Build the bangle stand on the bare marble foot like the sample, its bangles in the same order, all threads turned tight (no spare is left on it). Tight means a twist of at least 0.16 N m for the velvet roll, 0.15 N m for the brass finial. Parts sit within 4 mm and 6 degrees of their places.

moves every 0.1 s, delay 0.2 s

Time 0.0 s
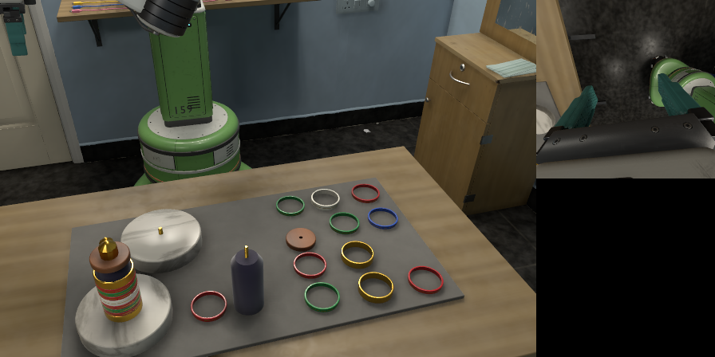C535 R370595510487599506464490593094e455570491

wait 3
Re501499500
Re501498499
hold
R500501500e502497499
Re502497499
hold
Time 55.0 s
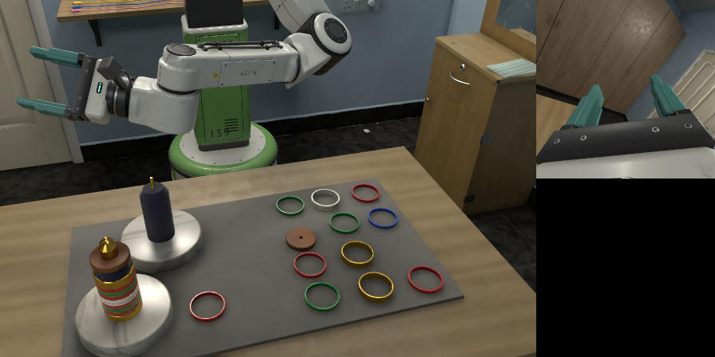C535 R409577431405470495522421558073e527594493

R539477463540498533500e476529530
R545481463538499536500e473527529
R552486464536500539500e470525529
R558490465534501542500e466523528
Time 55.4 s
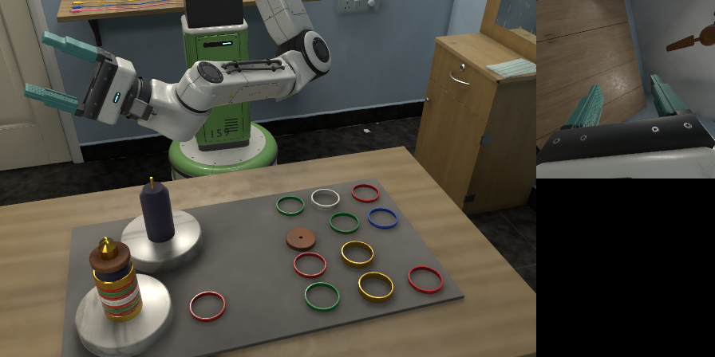C535 R424567415426444462558419507073e518606506

R562494467531502545500e463520525
R565499470527501546500e461517522
R562504475523500542500e463514519
R554508482519499535500e467510516
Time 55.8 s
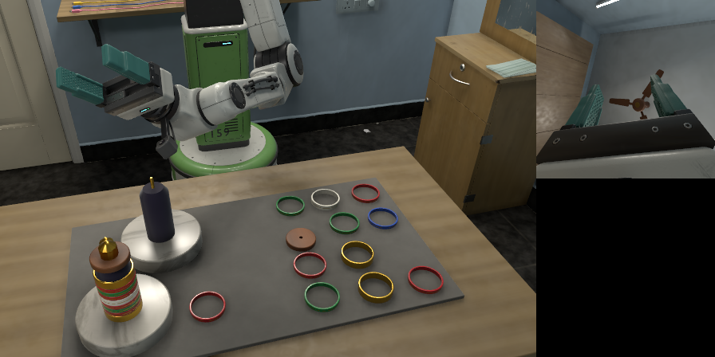C535 R449563400465435432594474476073e503614516

R546511488515498529500
R541514493514497525500
R538519496513498523500
R536524500513498522500
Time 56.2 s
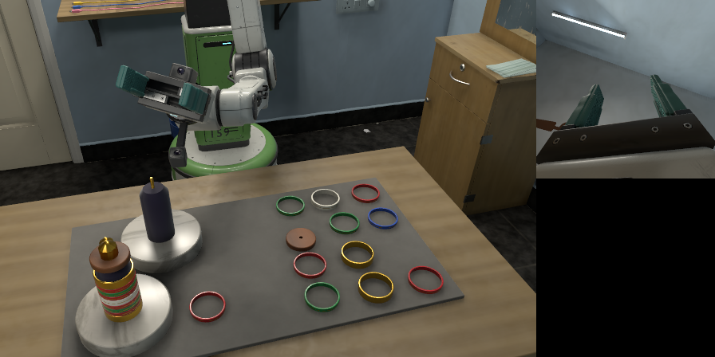C535 R472567392496447415593528478073e492617522

R535530504513498521500
R533535509513499521500
R534538512513499521500
R532541516513499520500e488502523
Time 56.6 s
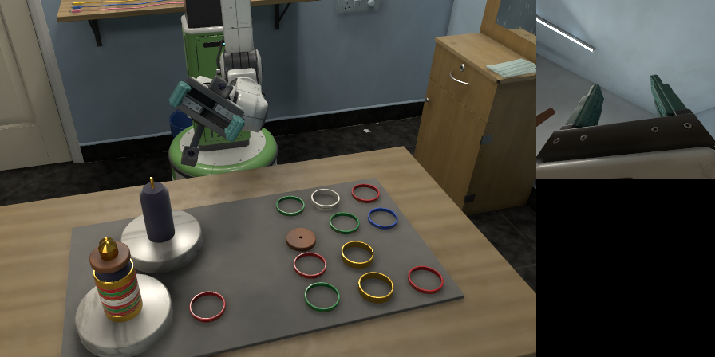C535 R487579393513466407579560489073e485619529

R531543520513499519500e493501525
R533549527514500521500e495501529
R536550531514499520500e496500530
R532544532512499518500e499499528
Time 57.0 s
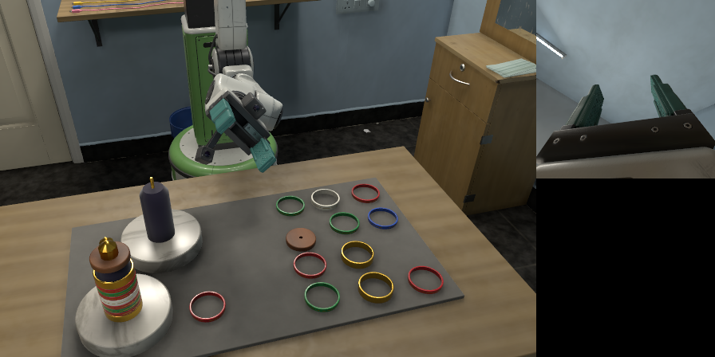C535 R499596399520490402559581503073e481619540

R530540534512499516500e501498527
R530537537512499515500e504497528
R530533539511498514500e506496528
R530529540510498514500e509495528
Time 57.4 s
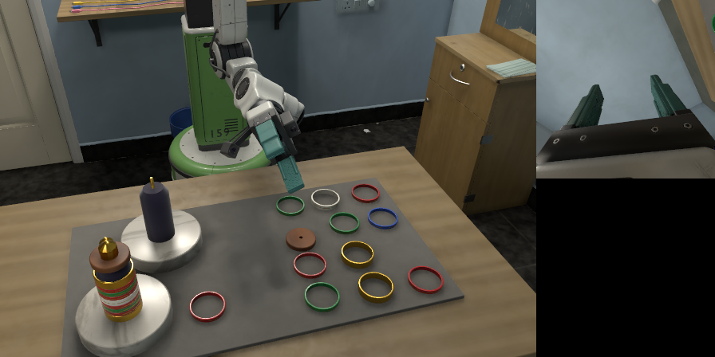C535 R513615414520513403536591520073e481619552

R531524541509499513500e511494527
R531518542509499511500e514493527
R531513541509499509500e516493526
R532506539508499509500e519492524
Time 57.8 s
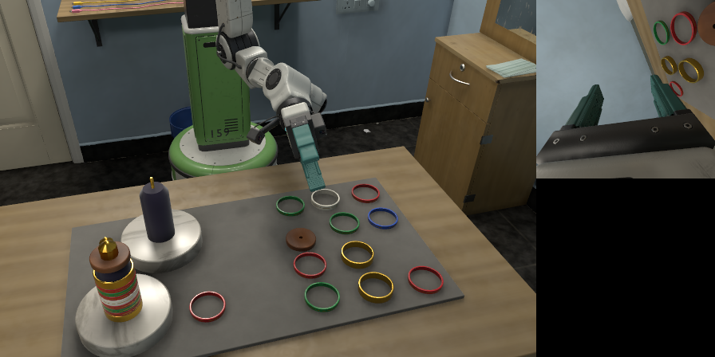C535 R526626431517531407517593534073e486616564

R533498536506499508500e520491520
R534490530505498506500e520492514
R534482520503497505500e519496505
R534474508500496505500e516501492
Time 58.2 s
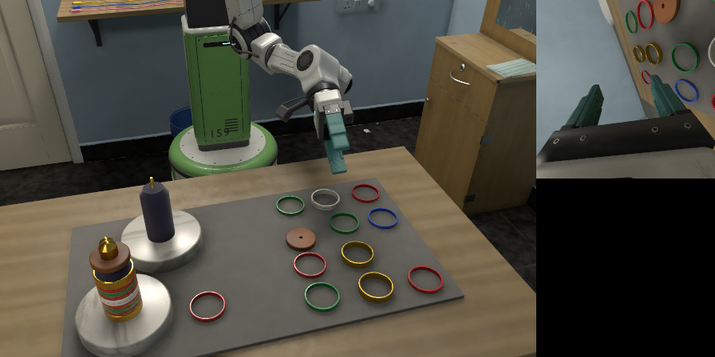C535 R540628447514543411505590544073e495612573

R534467495497493505500e510507475
R532465485494491504500e501511462
R527469481493489505500e494513456
R523474481493489506500e490511455
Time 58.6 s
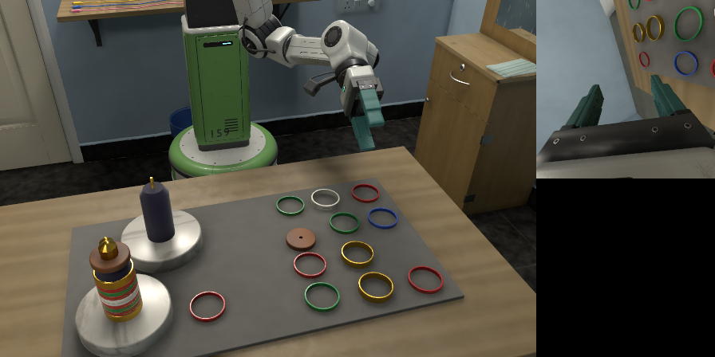C535 R555616449518543412495590543073e499615563

R519477483493489506500
R517480485494489507500
R516483487494490508500
R514486488494490509500
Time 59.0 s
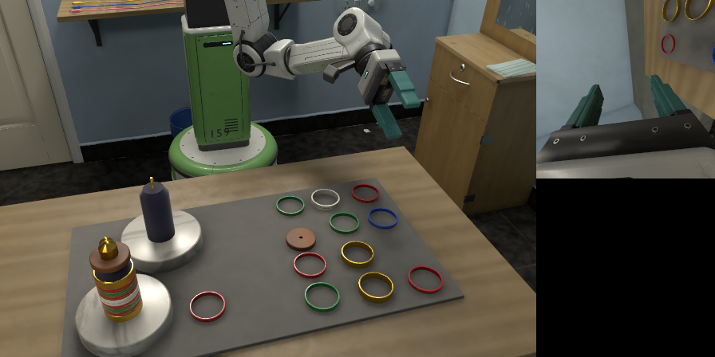C535 R564605441528536411480593532073e494619544

R513489490494490510500e486499463
R511491492494490511500e485497462
R508494492495491511500e483496462
R507496494496491512500e483494464
